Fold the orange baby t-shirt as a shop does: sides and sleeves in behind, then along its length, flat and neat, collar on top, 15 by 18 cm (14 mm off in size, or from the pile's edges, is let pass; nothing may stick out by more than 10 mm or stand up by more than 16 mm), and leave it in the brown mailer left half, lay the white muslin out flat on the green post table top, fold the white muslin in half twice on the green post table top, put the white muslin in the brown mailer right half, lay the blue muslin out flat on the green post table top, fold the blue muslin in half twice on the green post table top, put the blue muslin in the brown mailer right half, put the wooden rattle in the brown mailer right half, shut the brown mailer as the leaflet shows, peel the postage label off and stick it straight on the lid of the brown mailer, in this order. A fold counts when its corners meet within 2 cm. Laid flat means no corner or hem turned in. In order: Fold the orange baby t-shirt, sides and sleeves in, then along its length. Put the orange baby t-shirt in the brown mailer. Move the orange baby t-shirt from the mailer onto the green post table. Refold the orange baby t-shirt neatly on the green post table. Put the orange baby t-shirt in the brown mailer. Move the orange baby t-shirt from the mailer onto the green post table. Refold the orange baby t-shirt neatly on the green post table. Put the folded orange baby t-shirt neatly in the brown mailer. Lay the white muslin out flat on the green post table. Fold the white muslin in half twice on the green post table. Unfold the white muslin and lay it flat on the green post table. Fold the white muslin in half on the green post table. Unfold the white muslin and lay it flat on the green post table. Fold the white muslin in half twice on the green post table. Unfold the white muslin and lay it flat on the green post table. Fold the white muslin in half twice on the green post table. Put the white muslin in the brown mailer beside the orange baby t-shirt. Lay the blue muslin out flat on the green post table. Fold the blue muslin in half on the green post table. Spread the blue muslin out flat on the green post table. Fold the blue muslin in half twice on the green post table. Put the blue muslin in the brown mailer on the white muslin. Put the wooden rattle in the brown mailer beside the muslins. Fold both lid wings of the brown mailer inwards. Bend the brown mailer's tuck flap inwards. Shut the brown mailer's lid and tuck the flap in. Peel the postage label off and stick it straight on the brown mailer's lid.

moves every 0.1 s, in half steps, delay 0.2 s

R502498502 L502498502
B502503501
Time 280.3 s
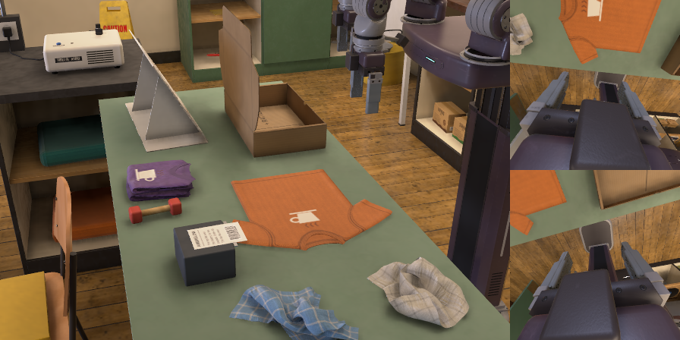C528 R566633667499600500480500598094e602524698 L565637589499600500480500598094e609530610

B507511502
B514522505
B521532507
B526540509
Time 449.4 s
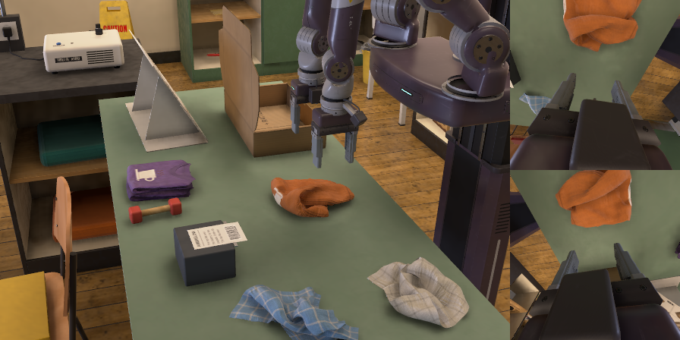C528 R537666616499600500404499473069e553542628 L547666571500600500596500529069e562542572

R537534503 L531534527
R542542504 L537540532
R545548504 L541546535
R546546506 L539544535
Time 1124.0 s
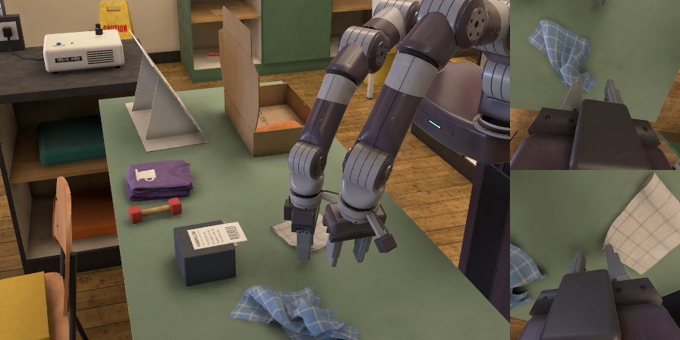C528 R529701535501600505520495598040e561596574 L543671483493596527597500525041e582565500

R506480521498500500500
R504486524
R506484529498500500503
R509480535496500501500
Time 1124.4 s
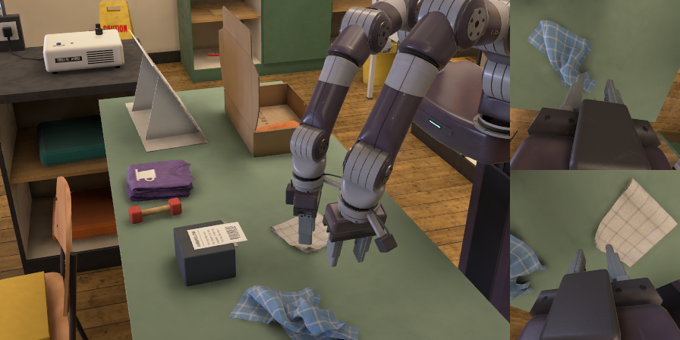C528 R530694539500600504520496598040e561588576 L543671483493596527597500525041e582565500

R509480537
R509480535498500500500
R508482531498500500500
R507486525
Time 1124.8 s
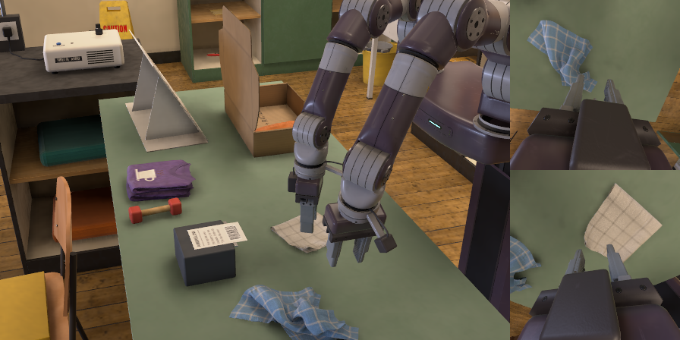C528 R532691546500600502520498598043e561580581 L543671483493596527597500525041e582565500

R506490521498500498500
hold
hold
hold
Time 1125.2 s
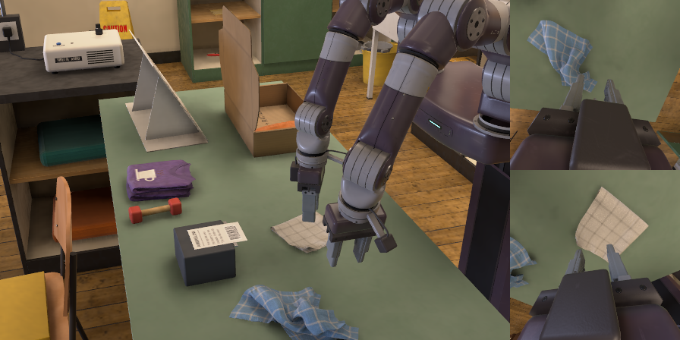C528 R533688551500600500520500598043e561576583 L543671483493596527597500525041e582565500

R503496504500494500500
R503496506500486500500
R506498509500480500500
R506498511500476500500
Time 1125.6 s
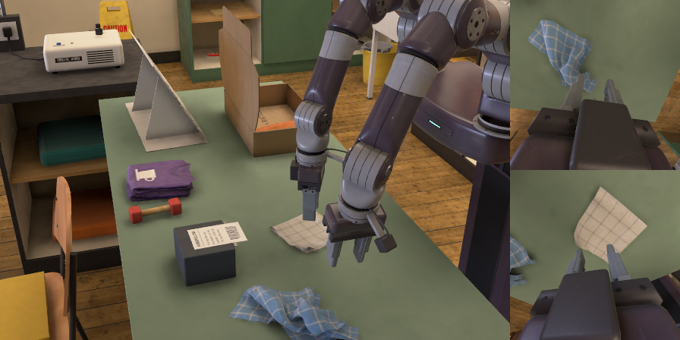C528 R533688551500600500517500599043e561575583 L543671483493596527597500525041e582565500

R506498511500470500500
R506496509500468500500
R506496509500468500500
R506496511500466500500
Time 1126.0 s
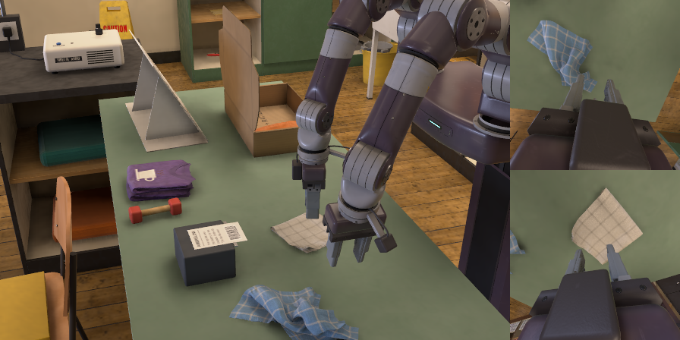C528 R534688553500600500496500600043e562574584 L543671483493596527597500525041e582565500

R506498511500466500500
R508498511500468500500
R508496511500468500500
R506496511500466500500
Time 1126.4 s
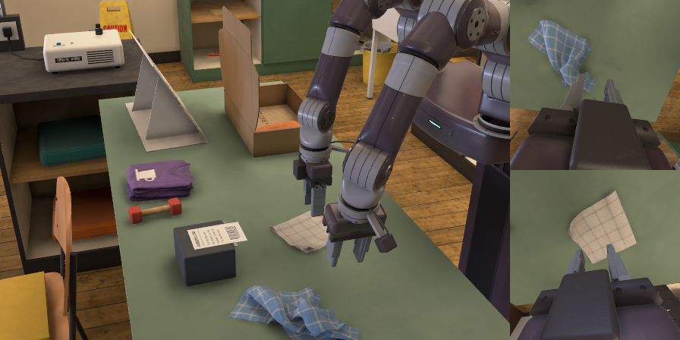C528 R535688554500600500471500596043e562573585 L543671483493596527597500525041e582565500

R506496511500466500500
R506498511500468500500
R506498511500468500500
R508496513500466500500
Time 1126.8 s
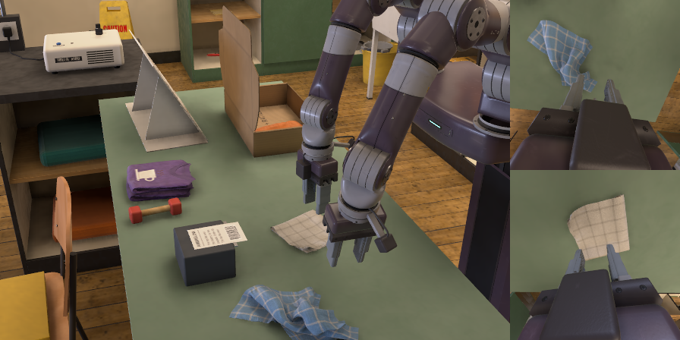C528 R536687556500600500447500585043e563572585 L543671483493596527597500525041e582565500

R508496511500466500500
R508498511500468500500
R506498511500468498500
R506498511500466498500
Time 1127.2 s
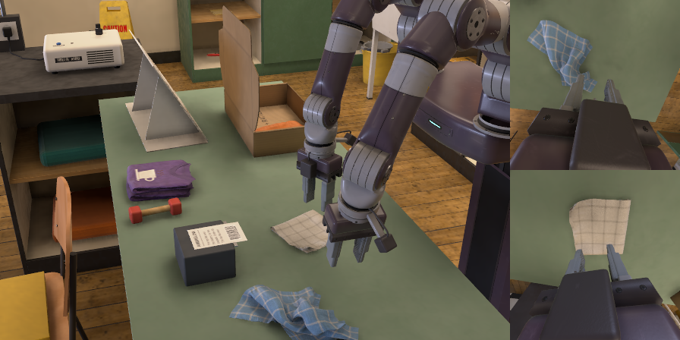C528 R538687558500600500427500568043e563571586 L543671483493596527597500525041e582565500

R508498511500466500500
R508498511500468500500
R508498511500468502500
R506500511498468502500
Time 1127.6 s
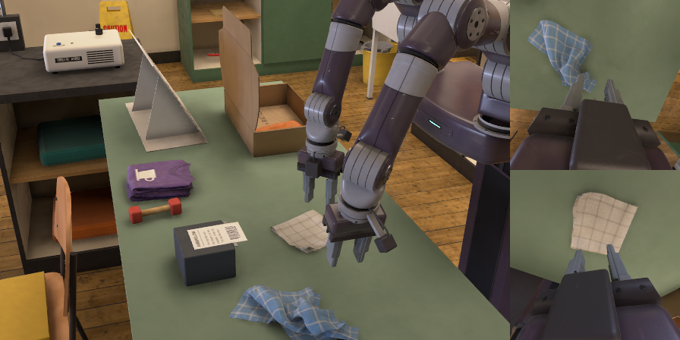C528 R539687560500600500412500547043e563570587 L543671483493596527597500525041e582565500

R506502511498466502500
R508504511500466502497
R508504511501468504500
R508504511499468504500
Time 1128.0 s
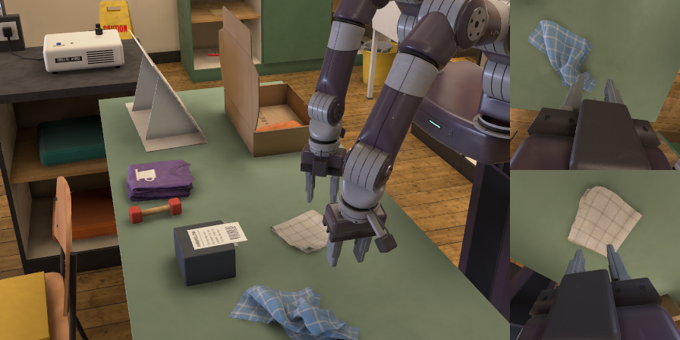C528 R540687562499600500403499523041e564569587 L543671483493596527597500525041e582565500

R508506511498466502500
R508508511498466502500
R508508511500468502500
R508508511501468504500
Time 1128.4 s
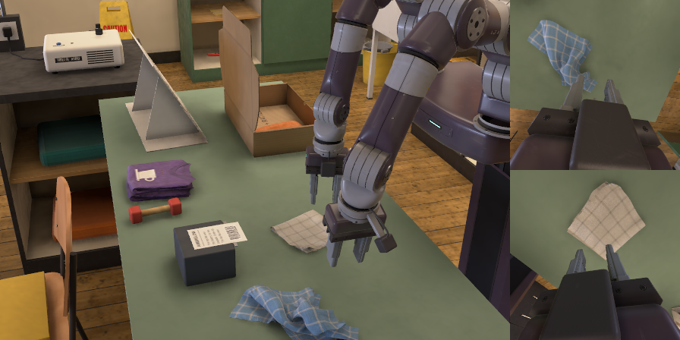C528 R542689564496600499400496497040e565569588 L543671483493596527597500525041e582565500

R508510511499468504500
R508508509498468502500
R508508511498466502500
R508508511500466502500
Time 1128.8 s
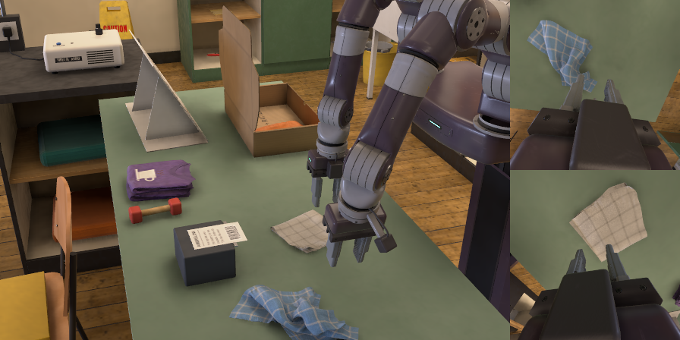C528 R543691566494600497404494472040e565570588 L543671483493596527597500525041e582565500

R508508509500470502500
R508506509498474502500
R505504507498480502500
R505502507500484502500
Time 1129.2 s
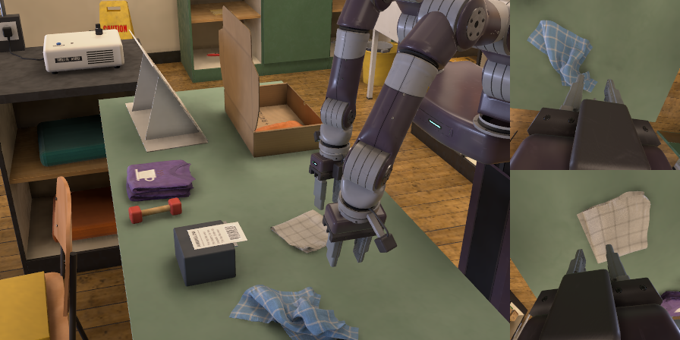C528 R545694567494600496414493449040e564571588 L543671483493596527597500525041e582565500

hold
hold
hold
R500506502
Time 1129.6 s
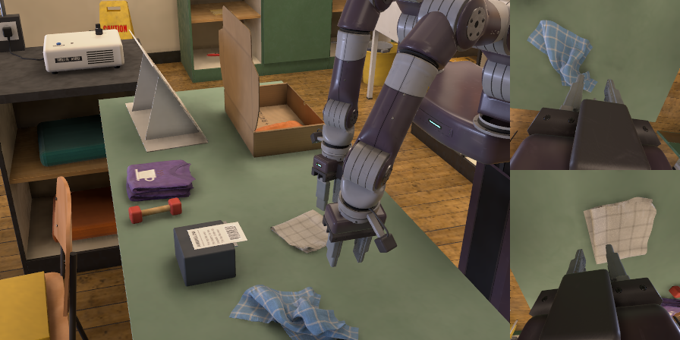C528 R546694568493600495420492441040e565571588 L543671483493596527597500525041e582565500

R500512502
R502516502
R502520502
R502524502
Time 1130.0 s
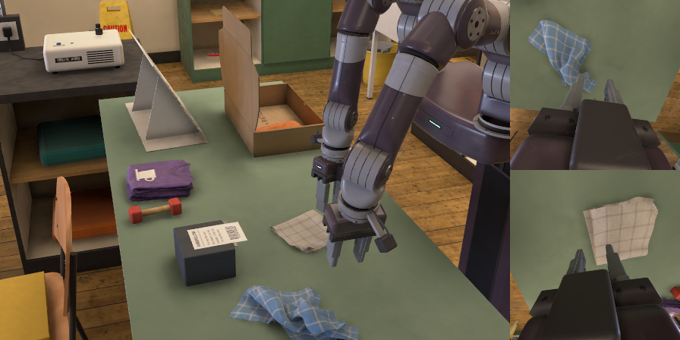C528 R546696568493600495419492441040e564573587 L543671483493596527597500525041e582565500

R502526502
R502526502
R502522502
R502516502
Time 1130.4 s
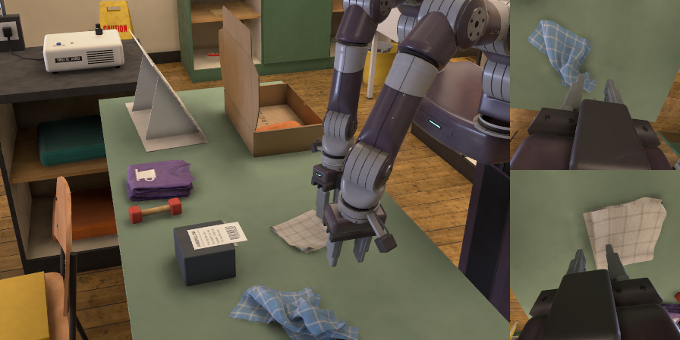C528 R546702568493600495419492441040e563579586 L543671483493596527597500525041e582565500

R500512502
hold
hold
hold
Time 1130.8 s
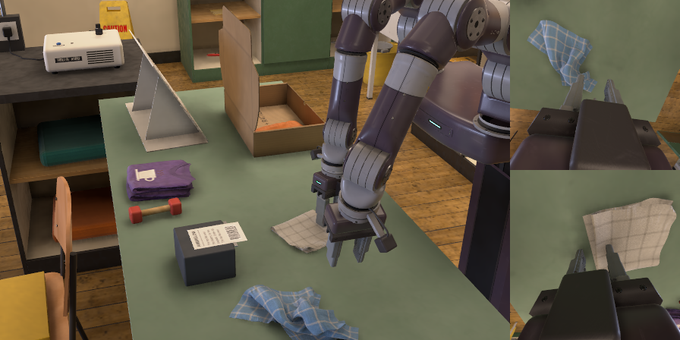C528 R546706568493600495419492441040e563582585 L543671483493596527597500525041e582565500

R502500502
hold
R501502504
R501502504
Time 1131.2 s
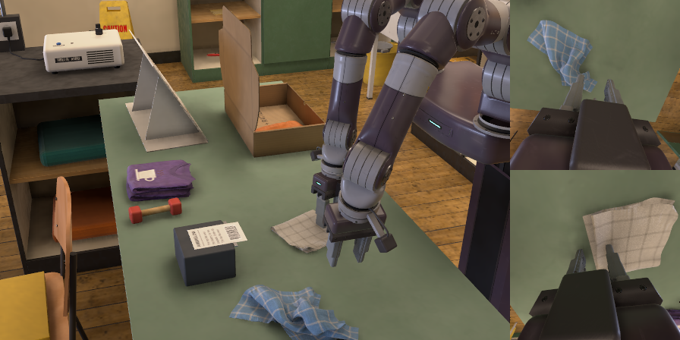C528 R546706568493600495419492441040e563582585 L543671483493596527597500525041e582565500

hold
R500504502
hold
R500502502
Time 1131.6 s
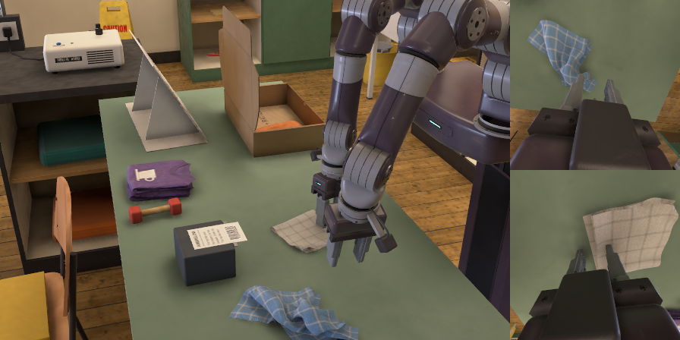C528 R546706568493600495419492441040e562582585 L543671483493596527597500525041e582565500

R500502502498500500495
R498502500
R496500499500500502491
R493500495
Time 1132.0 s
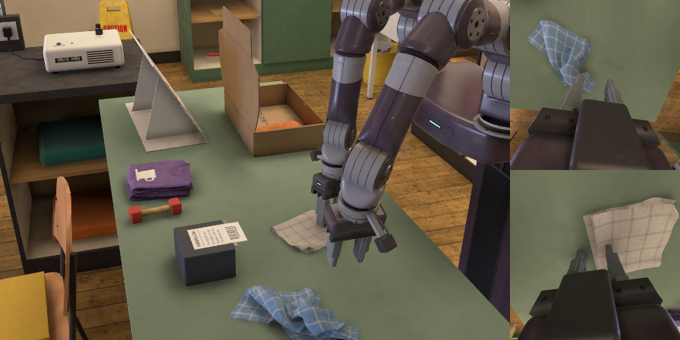C528 R546706568494600495419492441036e562582585 L543671483493596527597500525041e582565500

R493500497498500500494
R493500495
R496500499500500500495
R493500497
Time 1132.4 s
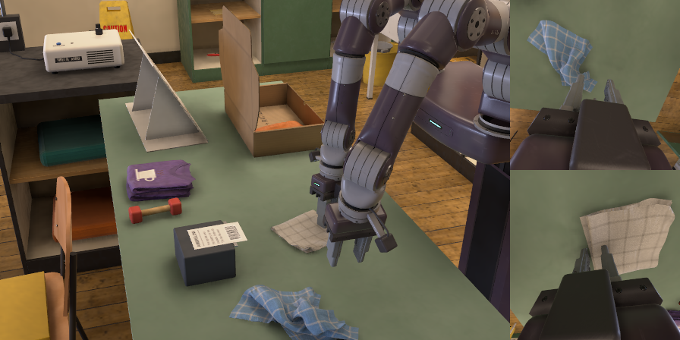C528 R545706567494600495419492441025e561582584 L543671483493596527597500525041e582565500

R496500499500500502495
R496500501
R498500500500500500495
R496502499
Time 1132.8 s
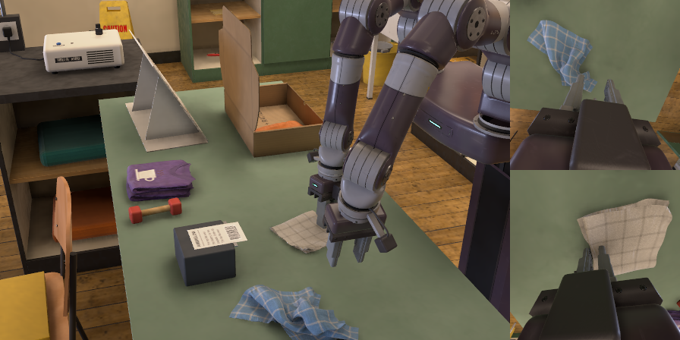C528 R543706566493600495419491441015e562582585 L543671483493596527597500525041e582565500

R495502497498500500495
R498500498
R498504500
hold
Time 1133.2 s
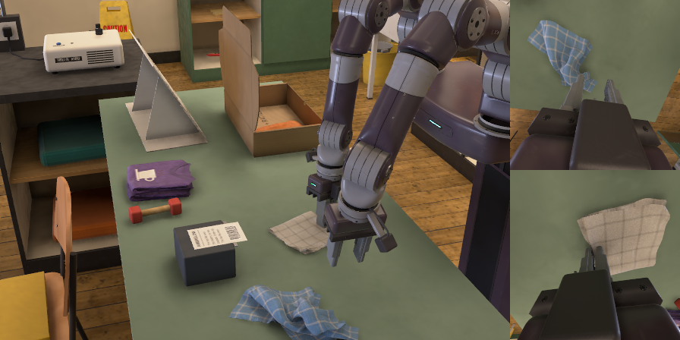C528 R543705565493600494420491441007e561582584 L543671483493596527597500525041e582565500

R498504502
hold
R503504504
hold
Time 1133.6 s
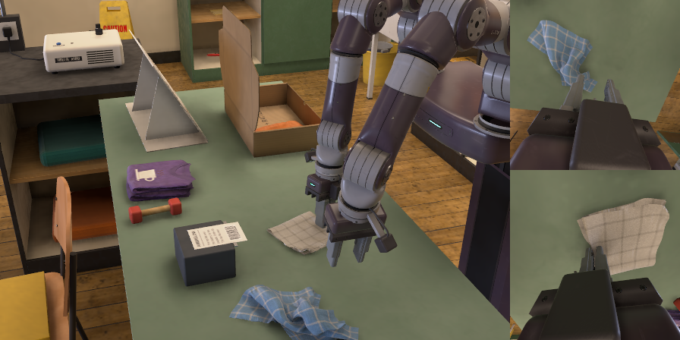C528 R542705565493600494420491441007e560582584 L543671483493596527597500525041e582565500

hold
R502492502502500500500
R500480502504500501500
R498470500504500501495
R495458497504502499500
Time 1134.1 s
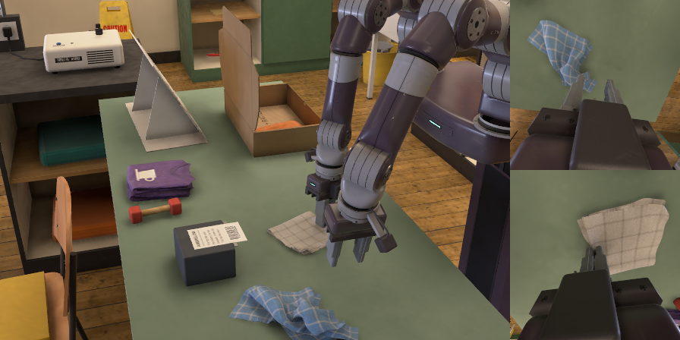C528 R542704565493600495420491441004e562580585 L543671483493596527597500525041e582565500

R491452496504504497500
R484448493502504498500
R482448493502506498500
R483448495501506496500
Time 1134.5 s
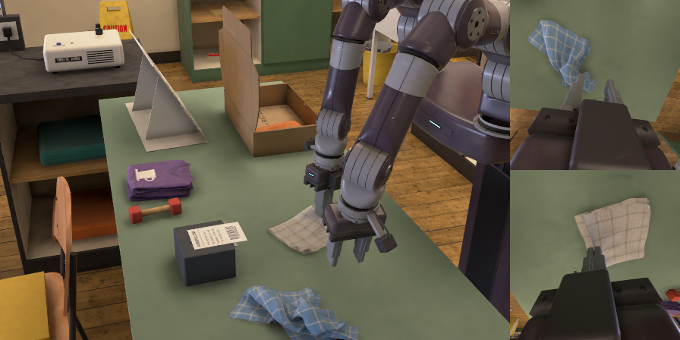C528 R540695564493600498418493442002e563573586 L543671483493596527597500525041e582565500

R486446499500508498500
R491446504500512498500
R494446509500514498500
R492446514500514500500
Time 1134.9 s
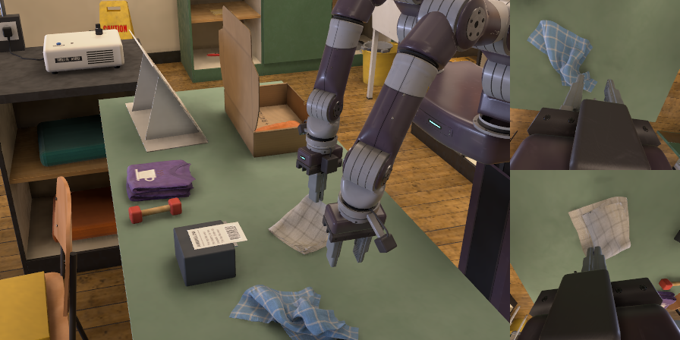C528 R536683563495600498415495447002e564564590 L543671483493596527597500525041e582565500

R493446518500516500500
R494448522500516500500
R499450525500514500500
R501452526498512502500
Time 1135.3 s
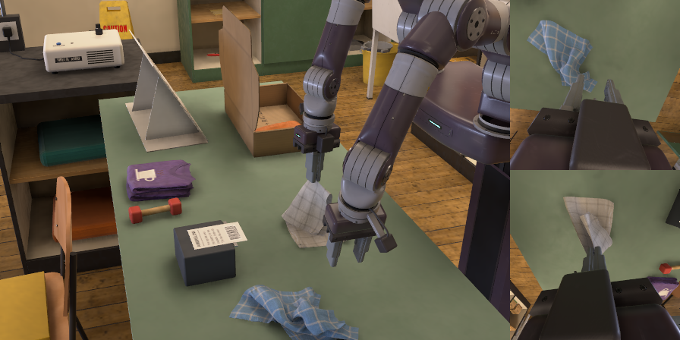C528 R535671566495600498410494458002e566556596 L543671483493596527597500525041e582565500

R506454529498512502500
R511456535500512502500
R513460534500510502500
R512466532500510502500
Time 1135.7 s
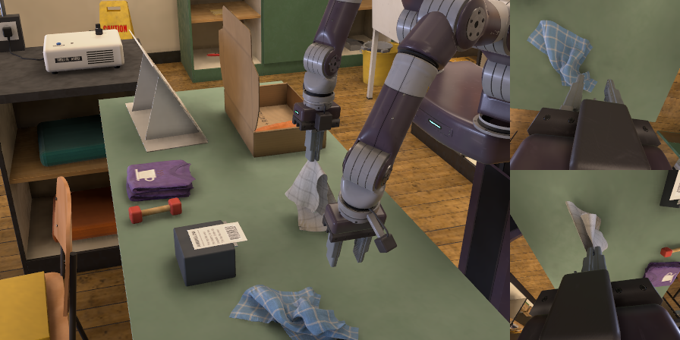C528 R535661572493600498406493467002e571547603 L543671483493596527597500525041e582565500

R511472526500508500500
R508478519500506500500
R504488511
hold
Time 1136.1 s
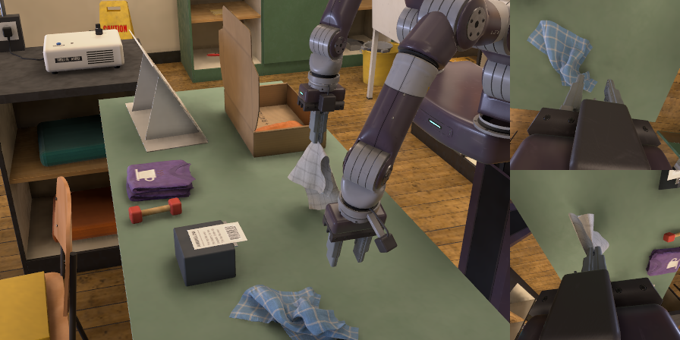C528 R537654578492600498404492473002e576542608 L543671483493596527597500525041e582565500

hold
hold
hold
hold
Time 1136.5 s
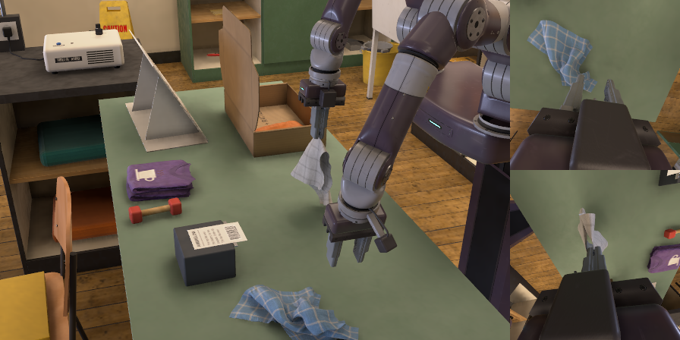C528 R538653578492600498404492474002e576542608 L543671483493596527597500525041e582565500

hold
hold
hold
hold
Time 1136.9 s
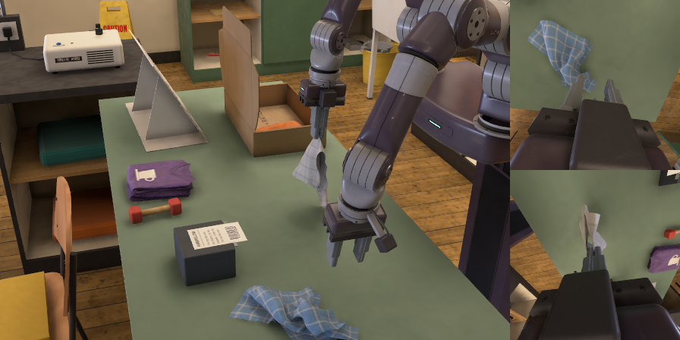C528 R538653578492600498404492474002e576542608 L543671483493596527597500525041e582565500

hold
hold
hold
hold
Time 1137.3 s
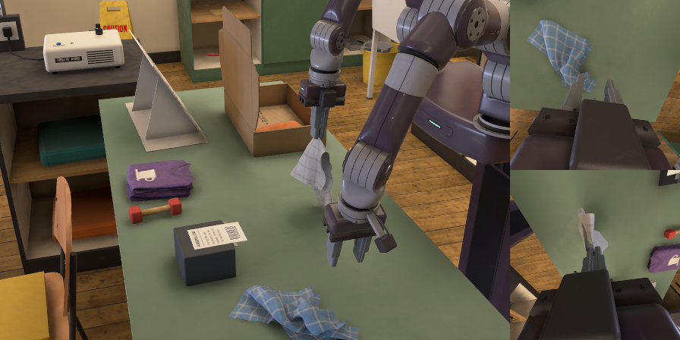C528 R538653578492600498404492474002e576542608 L543671483493596527597500525041e582565500

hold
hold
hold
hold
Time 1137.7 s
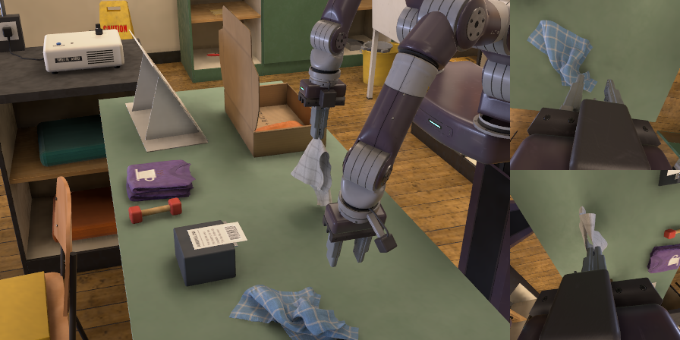C528 R538653578492600498404492474002e576542608 L543671483493596527597500525041e582565500

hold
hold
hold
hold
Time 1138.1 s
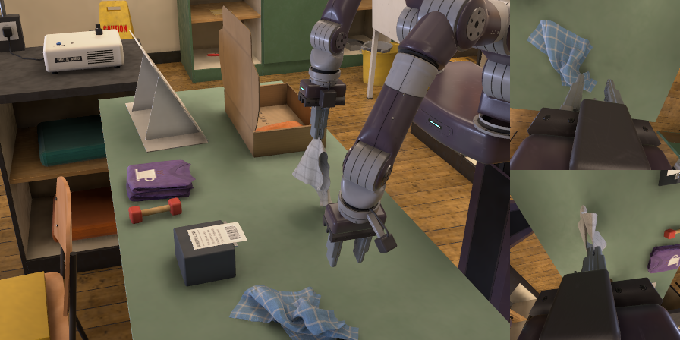C528 R538653578492600498404492474002e576542608 L543671483493596527597500525041e582565500

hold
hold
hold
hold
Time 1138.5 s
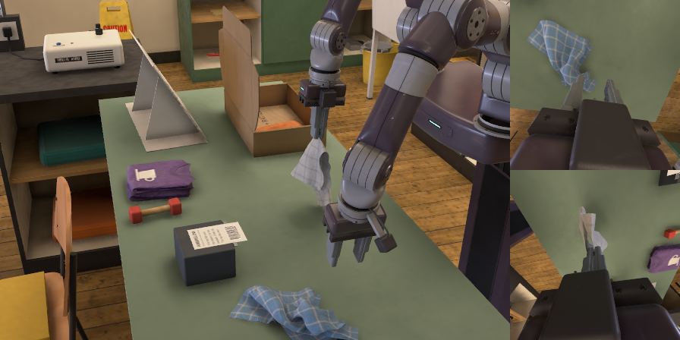C528 R538653578492600498404492474002e576542608 L543671483493596527597500525041e582565500

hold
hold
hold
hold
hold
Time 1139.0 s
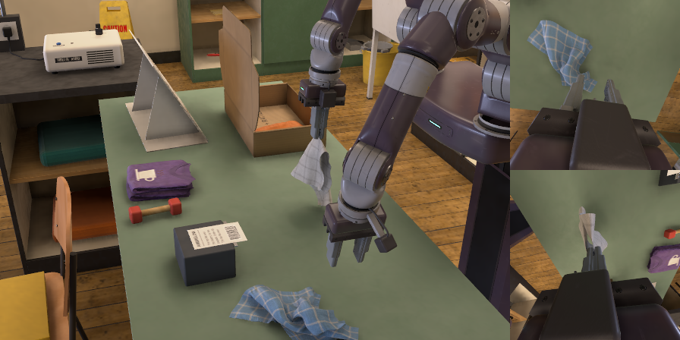C528 R538653578492600498404492474002e576542608 L543671483493596527597500525041e582565500

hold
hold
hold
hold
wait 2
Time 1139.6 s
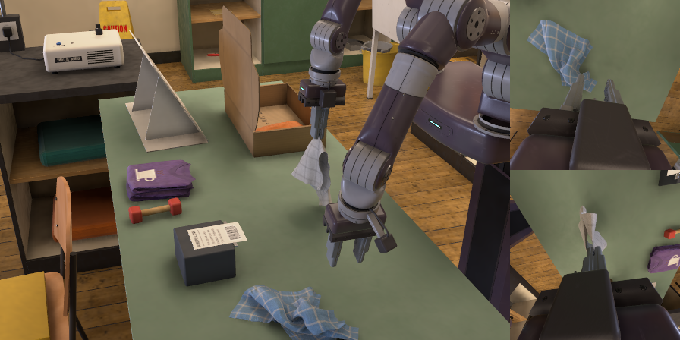C528 R538653578492600498404492474002e576542608 L543671483493596527597500525041e582565500

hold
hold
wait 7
L501496506
L501494518502500502500
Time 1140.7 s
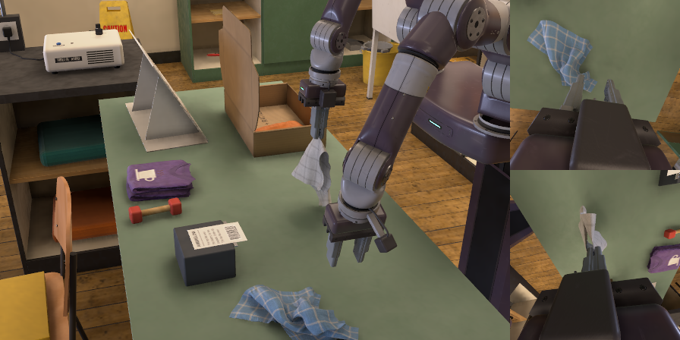C528 R538653578492600498404492474002e576542608 L543671483493596527597500525041e582565500

L502492534507500503500
L503488550511500502500
L506486562513500504500
L503484571515500503500
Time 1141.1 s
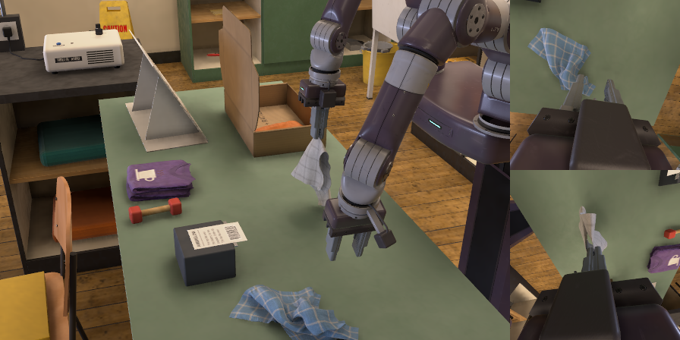C528 R538653578492600498404492474002e576542608 L543669490492595531597500525041e582563502

L505484579519500505500
L505482582519500505500
L503482583519500505500
L503480581519500505500
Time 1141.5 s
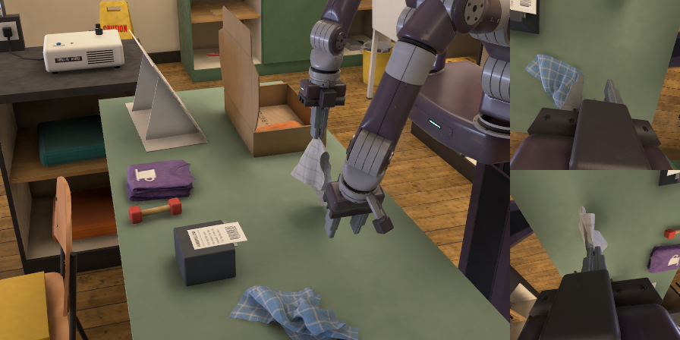C528 R538653578492600498404492474002e576542608 L544666507489590543597500525041e583560507

L505480582519500505500
L505482582519500505500
L505482580517500505500
L504482575517500505500
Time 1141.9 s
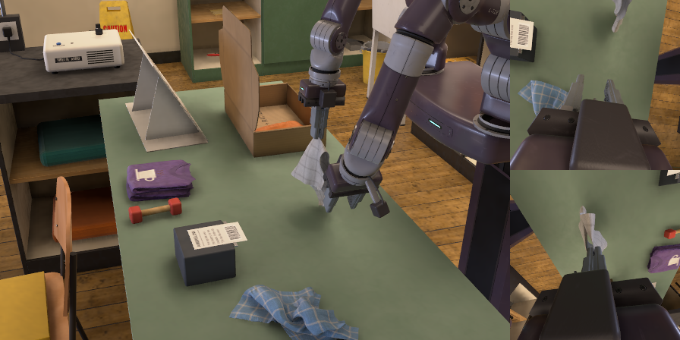C528 R538653578492600498404492474002e576542608 L544663524486583554597500525041e583557513

L502484567515500505500
L504488554513500504500
L503490540511500502500
L502492522
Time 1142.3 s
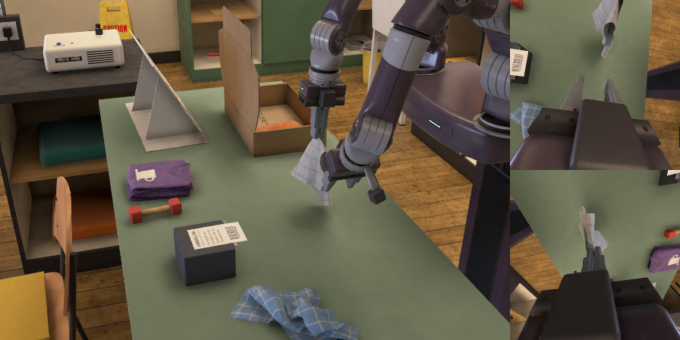C528 R538653578492600498404492474002e576542608 L545660539484576563597500525041e583556518

hold
hold
hold
hold
L501506508502500502497
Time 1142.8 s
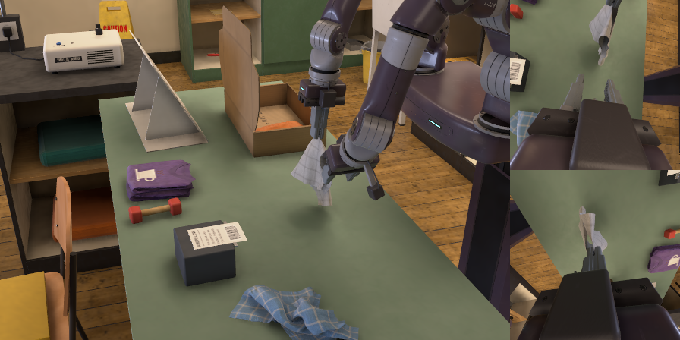C528 R538653578492600498404492474002e576542608 L545659541483574565597500525041e583556518

L503514516502500502494
L502522522
L503528526502500500495
L504532530504500501500
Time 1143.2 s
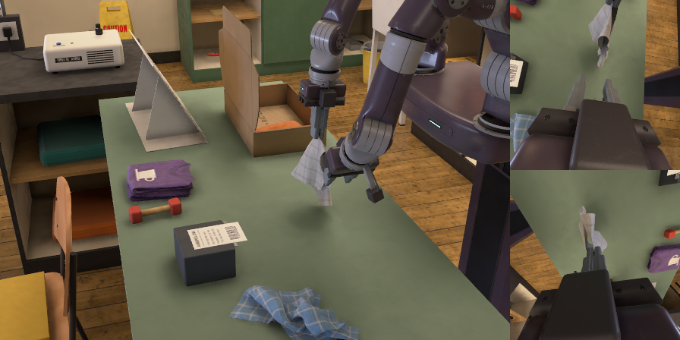C528 R538653578492600498404492474002e576542608 L545662544483574566597500525035e581558519

L502534534502500502496
L502534532502500502500
L503530528502500502500
L504522522502498502500
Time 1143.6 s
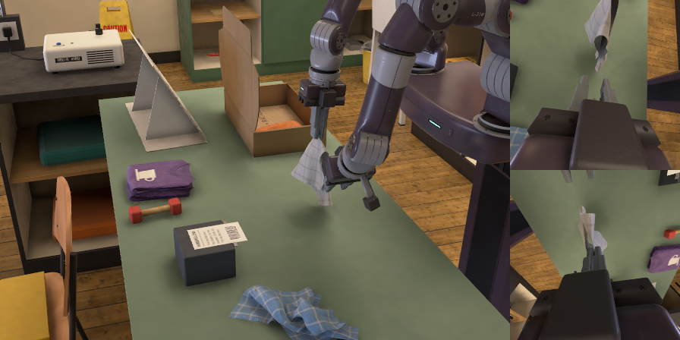C528 R537653578492600498404492474002e576542608 L545670551483572568597500524026e577565521

L503516516
L502508510
L501500504500500500497
L500498502500500500497
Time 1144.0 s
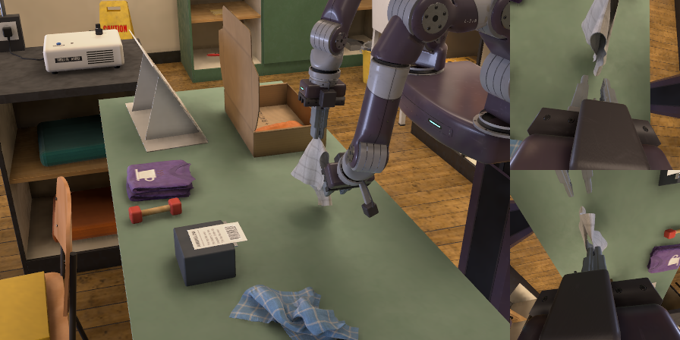C528 R538653578492600498404492474002e576542608 L545674554482571568597500525026e575568522

hold
hold
L502498500
hold
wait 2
